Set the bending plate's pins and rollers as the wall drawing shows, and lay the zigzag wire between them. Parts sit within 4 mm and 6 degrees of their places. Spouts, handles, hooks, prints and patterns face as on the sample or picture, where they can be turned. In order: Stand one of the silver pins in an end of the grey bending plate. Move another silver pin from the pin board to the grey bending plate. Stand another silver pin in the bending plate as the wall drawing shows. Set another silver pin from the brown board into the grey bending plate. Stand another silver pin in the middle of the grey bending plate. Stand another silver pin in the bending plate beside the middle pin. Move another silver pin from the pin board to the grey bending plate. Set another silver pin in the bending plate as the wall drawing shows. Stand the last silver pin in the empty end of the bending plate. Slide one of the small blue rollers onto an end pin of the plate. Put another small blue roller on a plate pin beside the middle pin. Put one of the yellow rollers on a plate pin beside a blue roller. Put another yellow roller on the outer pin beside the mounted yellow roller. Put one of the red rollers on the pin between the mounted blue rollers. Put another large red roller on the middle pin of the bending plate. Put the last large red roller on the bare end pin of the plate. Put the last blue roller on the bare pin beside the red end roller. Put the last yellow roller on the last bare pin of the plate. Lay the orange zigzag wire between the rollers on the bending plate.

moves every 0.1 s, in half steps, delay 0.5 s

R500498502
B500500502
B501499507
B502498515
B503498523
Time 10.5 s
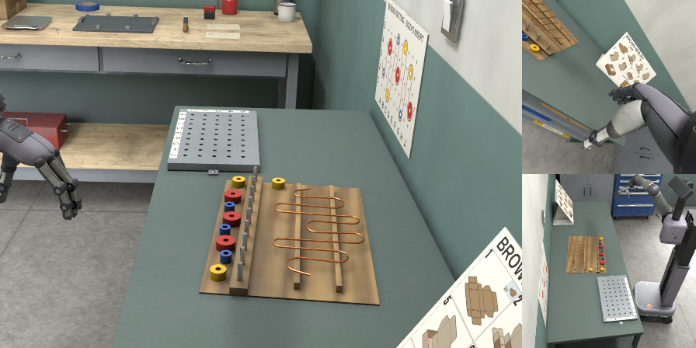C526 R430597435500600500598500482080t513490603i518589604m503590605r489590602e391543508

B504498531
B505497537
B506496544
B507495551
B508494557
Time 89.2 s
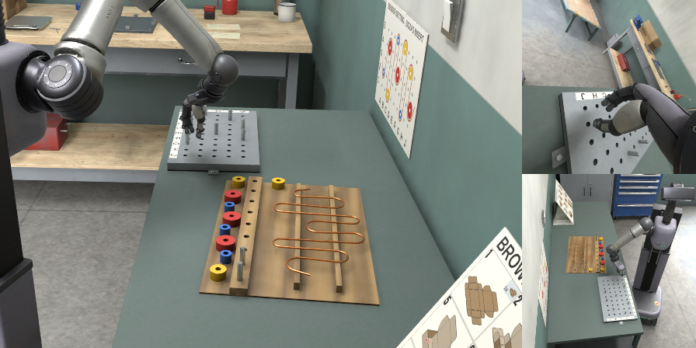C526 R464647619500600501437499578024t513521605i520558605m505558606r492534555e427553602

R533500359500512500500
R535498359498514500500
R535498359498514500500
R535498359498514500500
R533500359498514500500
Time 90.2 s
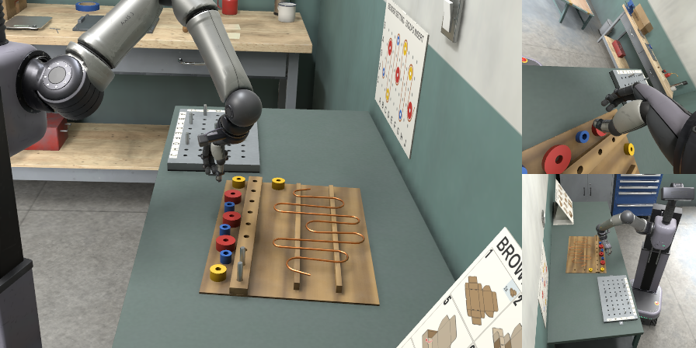C526 R480647561500600501453500589024t513521605i520558605m505558606r492534555e454553582

R532500367500512500500
R529502379498510500500
R525508394
R521512414498504498500
R514518435
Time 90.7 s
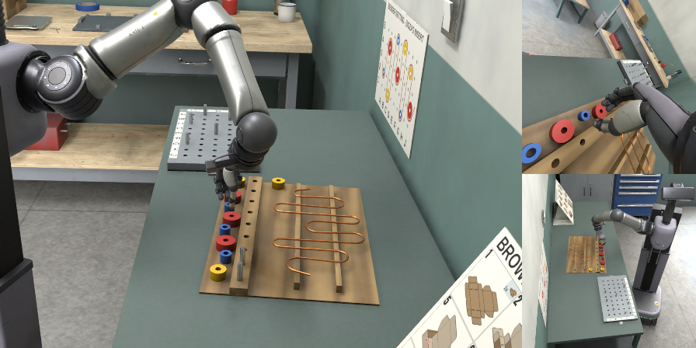C526 R488647533500600501462499592024t513521605i520558605m505558606r492534555e468560565

R509520459
R505518478
hold
hold
hold
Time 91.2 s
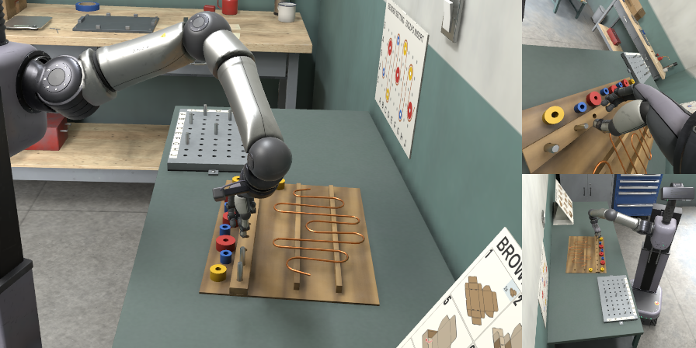C526 R494649510500600500467500594024t513521605i520558605m505558606r492534555e475571548

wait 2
R500518502t500506500i500495500m500494500
R500536502
R500544502t500506500i500495500m500494500
R498538504t500506500i500495500m500494500
R498524502t500506500i500495500m500494500
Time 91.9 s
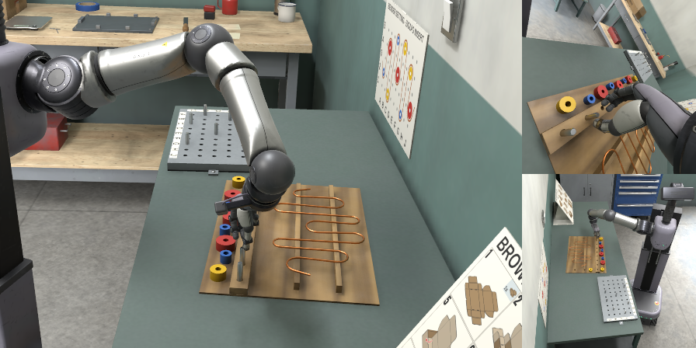C526 R495652506501600500467500594024t513521605i520558605m505558606r492534555e477575543

R498512504t500506500i500495500m500494500
Rt500506500i499494500m500494500
Rt500501499i499494500m500499499
Rt500506498i499498499m500498498
Rt500508497r500500498
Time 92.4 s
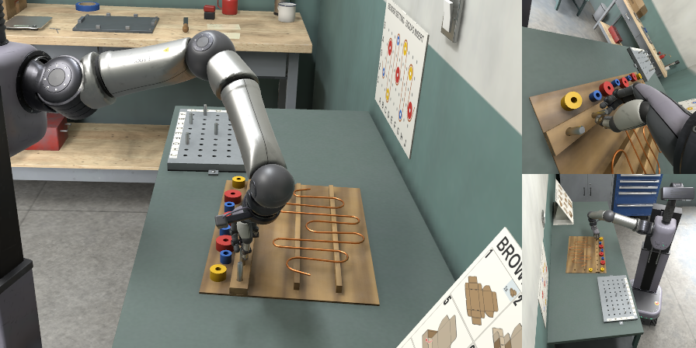C526 R496658506500600500467500594009t513528605i520551605m505550606r492534555e477578542

R498496502
R498490502t501506498r500500497
R498472502i499497499
R499454506t501504499r500501498
R496444530
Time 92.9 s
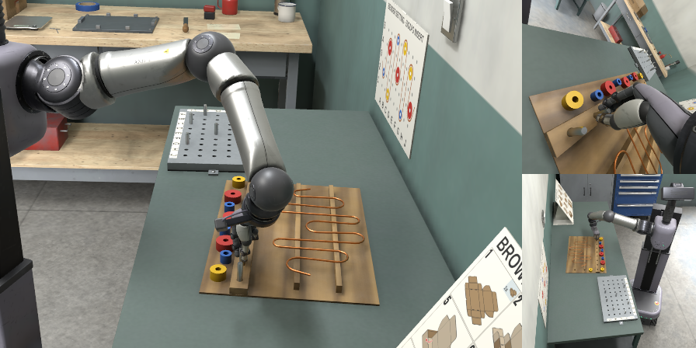C526 R495659506501600500467500594003t513531605i520547606m506545605r492534555e478578541

R495444562
R492458598500496502500e479442572
R489474624500494502500e472440583
R487486639500490500500
R487494643500490500500
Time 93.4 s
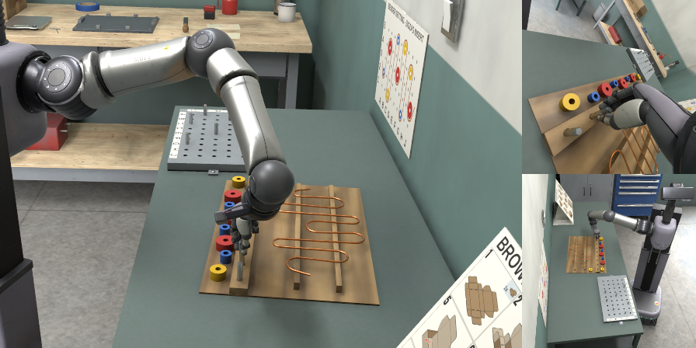C526 R495656506501600500467500595002t513532605i520549606m506546605r492534552e477577543

R486496645500488500500t500505498
R486498645500488502500t500506498i500496498r500500499
R486498645500488500500
R486500645502488500500e451474573
R486500645502490500500e449476568
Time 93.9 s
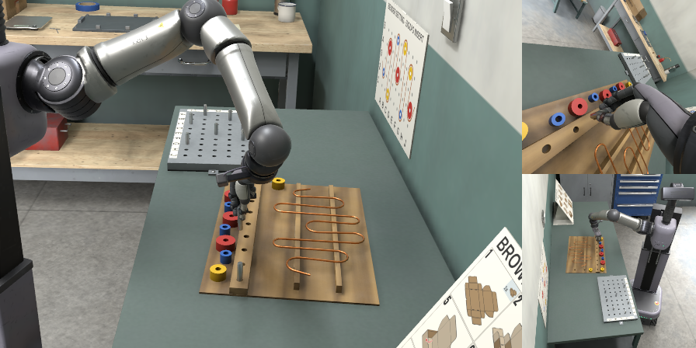C526 R494648527501600500464500593003t513532605i520549606m506546605r492535551e473566557

R486498645500490500500e450482564
R486498645500490500500
R486498645500488500500
R487498643502488500500
R487498643502488500500
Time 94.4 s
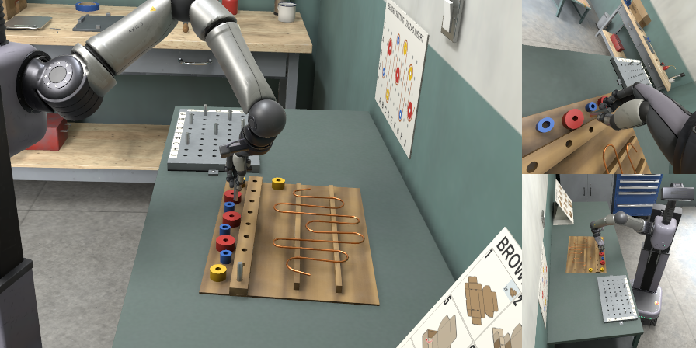C526 R492648554501600500457501590002t513532604i521548605m506546605r492535550e463559575

R487498643502488500500
R487498643500490500500
R487498643500490500500
R487500641500490500500
R486502629502490500500
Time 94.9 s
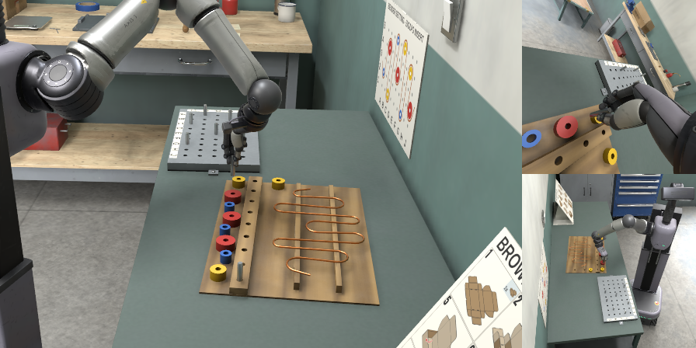C526 R489649586500600500449501586002t513532604i521548605m506546605r492535550e452557588

R488506615
R489514593502496498500
R491520573
R494524548
R497522528
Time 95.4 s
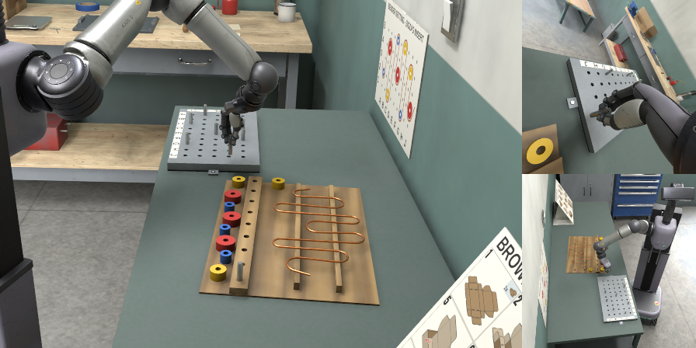C526 R486649616500600499443501582002t513532604i521548605m506546605r492535550e444560599

hold
R498506504
hold
hold
hold
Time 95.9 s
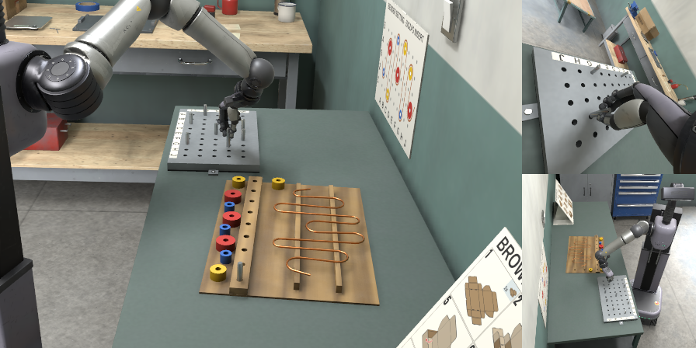C526 R484652633500600500441501581002t513532604i521548605m506546605r492535550e441565604

hold
R500498498
R500500500
R500502500
R500506500
R498510500
R498510498
R498510500
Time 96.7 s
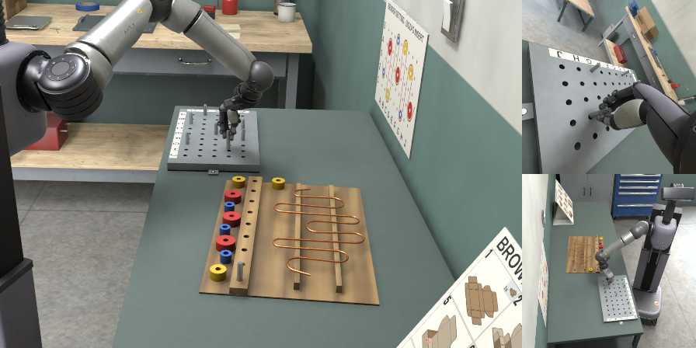C526 R484654634501600500441500581002t513532604i521548605m506546605r492535550e442567605

R498510500
R498510500
R498510500
R498510500
R498510498
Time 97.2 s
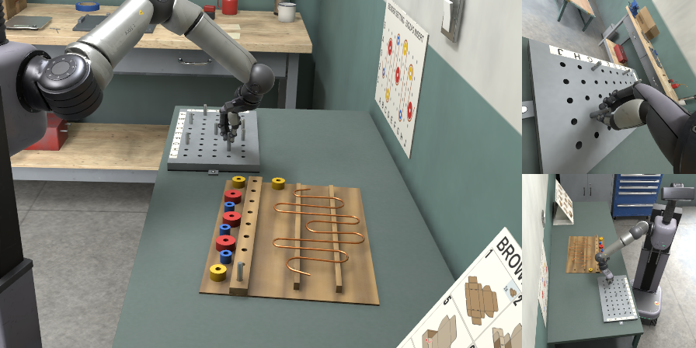C526 R485656634501600500441500581002t513532604i521548605m506546605r492535550e442568605

R498508498
hold
hold
R496498500
hold
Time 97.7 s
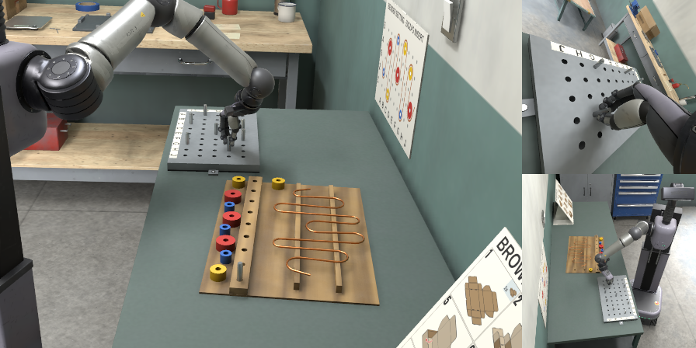C526 R485658634501600500441500581002t513532604i521548605m506546605r492535550e443570606

hold
R498498500t500503500i499498500m500499500
Rt501500500i500500501m500499500
R498500500t500498500i500501500m500502500
Rt500497499i500503499m500503499
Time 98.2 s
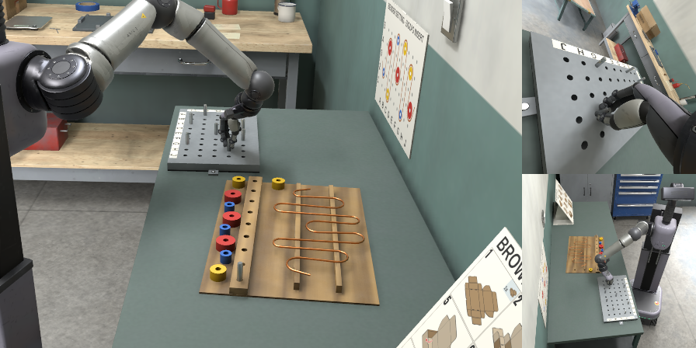C526 R485659633501600500441500581002t513532604i521548605m506546605r492535550e444570606

R498496500t500496500i500504499m500505500
R498490500t500492500i500508500m500510500r500500501
R498478500t500492500m500509500r500499503
R498460498i499504500r500499504
R498446484
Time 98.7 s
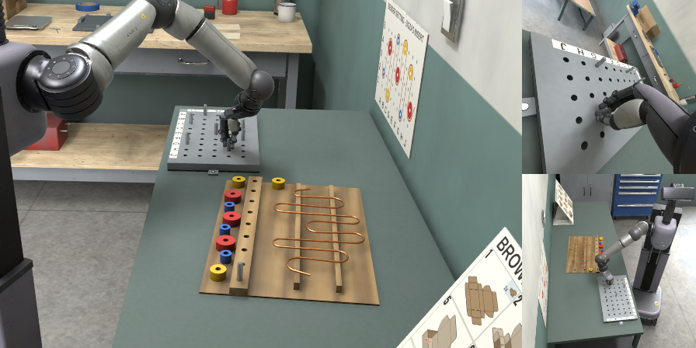C526 R485659634501600500441500581005t513531605i521549606m506547605r492535550e444570606

R499440458r500500502
R501448422
R505464390500504502500r500500501
R506480368500506502500
R505490360500508502500
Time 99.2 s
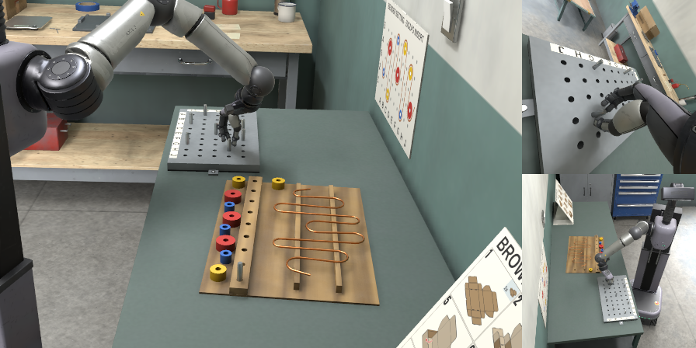C526 R485656634501600500441500581023t513522604i520557605m506557605r492534554e443569605

R503496355500510500500
R503496355500510500500
R503498355498510500500
R505498356498510500500
R505500356498510500500
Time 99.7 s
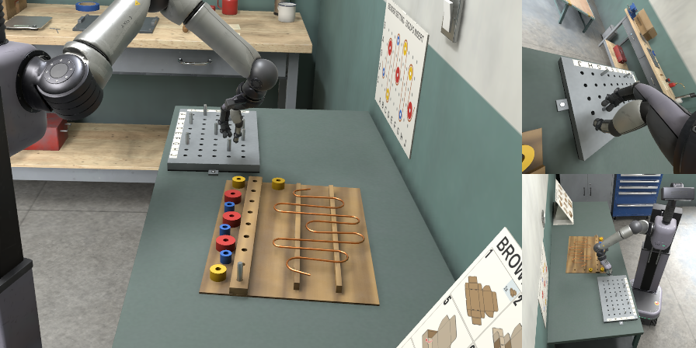C526 R486648615500600500443500582023t513521604i520557605m506558605r492534555e443561600

R505498356500510500500
R506500354500510500500
R505498356500510500500
R505500356498510500500
R505498356498510500500
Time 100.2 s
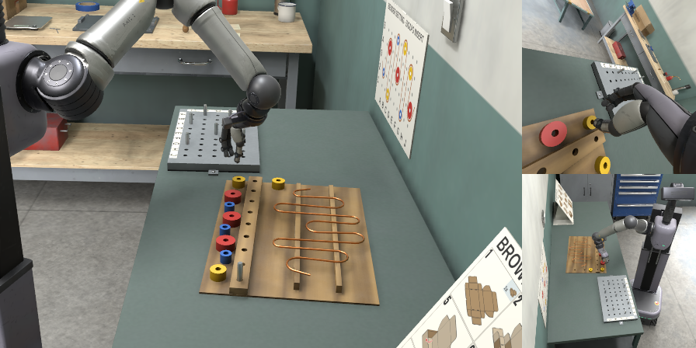C526 R488647586500600500449500586023t513521604i520557605m506558605r492534555e450557591

R505498356498510500500
R505498356498510500500
R505500356500510500500
R505500356500510500500
R505500356500510500500
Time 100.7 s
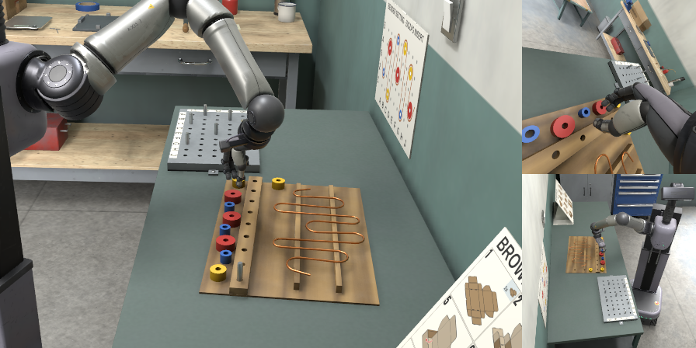C526 R490647556500600501455500589024t513521604i520557605m506558605r492534555e461558579

R505500358498510500500
R504500366498510500500
R503504377498508500500
R503508396
R502514414
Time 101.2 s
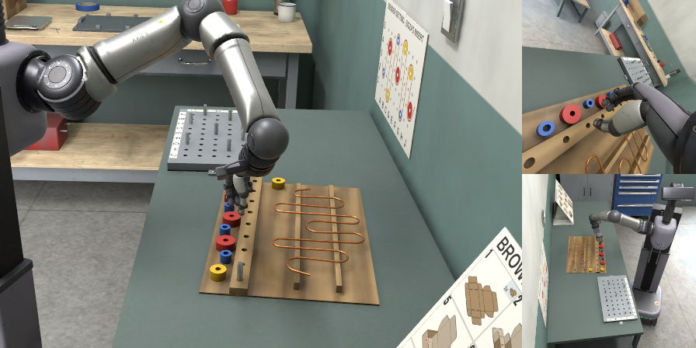C526 R493647526500600501462499592024t513521604i520557605m506558605r492534555e472565562

R501516438
R501520462
R498516480
hold
hold
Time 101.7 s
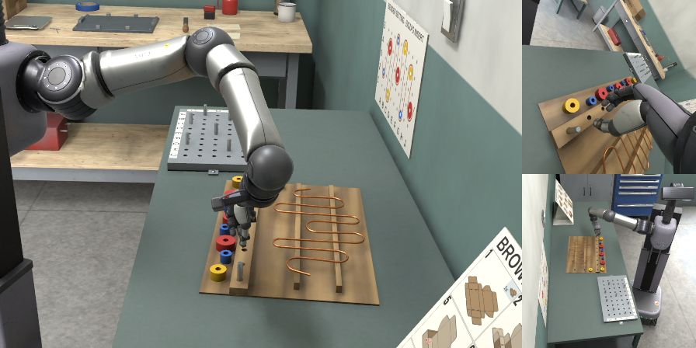C526 R494648500500600500467500594024t513521604i520557605m506558605r492534555e477577543

hold
hold
hold
R500518504t500505500i500496500m500496500
R502536504
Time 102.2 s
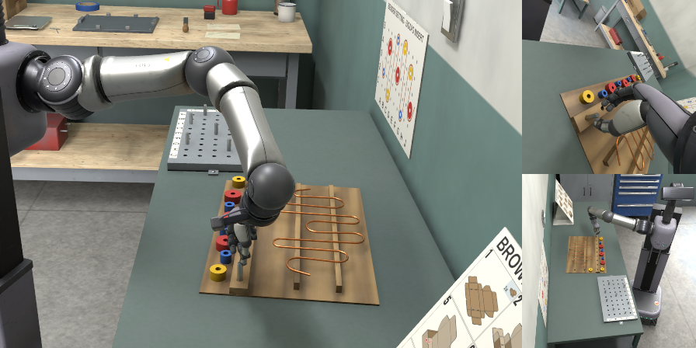C526 R494652493500600500467500594024t513521604i520557605m506558605r492534555e478583536

R500544504i500496500m500496500
R500540504t499504500i500496500m500496500
R500524502t499504500i500496500m500496500
Rt500504500i500496500m500496500
R498504502t500504500i500496500m500495500
R498500502500502500500t500504500i500496500m500495500
Ri500495500m500495500
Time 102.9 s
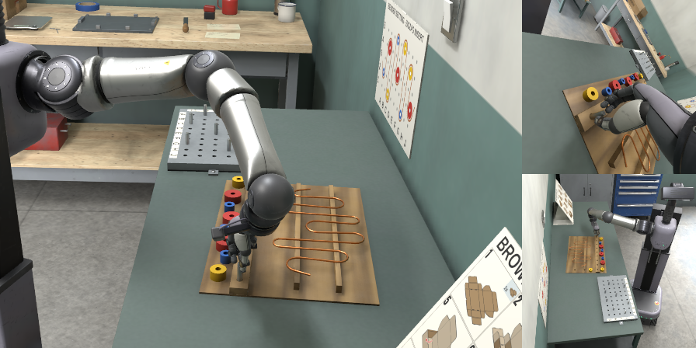C526 R495657493500600500467500594015t513526604i520553605m506553605r492534555e478585534

Rt500499500i500501500
R498496502t501505498i499499499m499499499
R498490502t501507498i499499499r500500498
R498474502i500497499
R497456506t500505499m500498499r500500497
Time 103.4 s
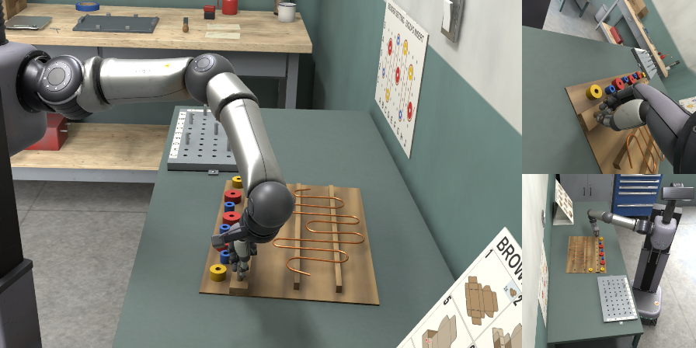C526 R495659493500600500467500594005t512530605i520548605m506547605r492534555e478586534

R492444529i499496499
R489444559500498500500
R481458592500496500500r500501499
R476472618500494500500e485428593
R472486632500492502500e478430598
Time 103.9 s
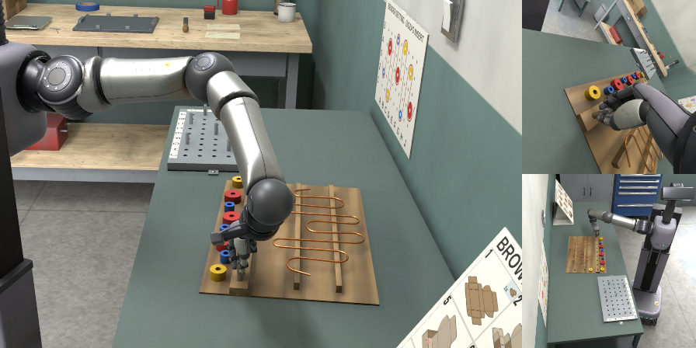C526 R495657493500600500468500595003t513532604i520549605m505546605r492534554e478586534

R471494638500490502500
R469496637500488502500
R469498639500488500500m500499500r500500499
R469498637500490500500
R469498637500490500500
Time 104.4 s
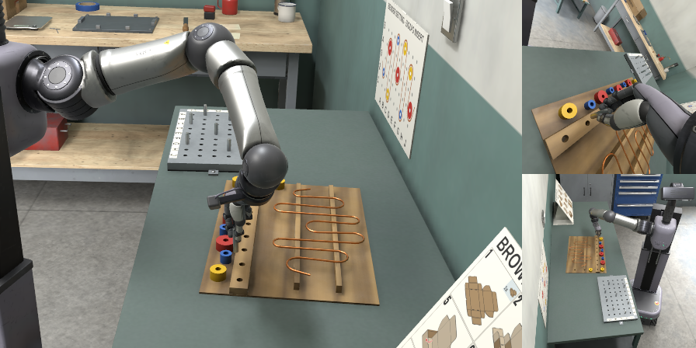C526 R492649508501600500466500594003t512532605i520548605m505546605r492534551e477576546

R469498637502490500500
R469498637502490502500e440468579
R469498637502490502500e435470575
R469498637500490500500e431474570
R469498637500490500500
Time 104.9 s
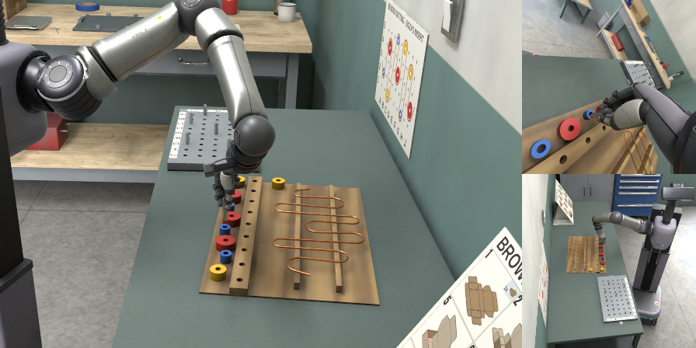C526 R486648536501600499459501591003t512532605i520548605m505546605r492535551e470564567

R470498635500490500500
R470498635500490500500
R470498635502490500500
R470500635502488500500
R470500635502488500500
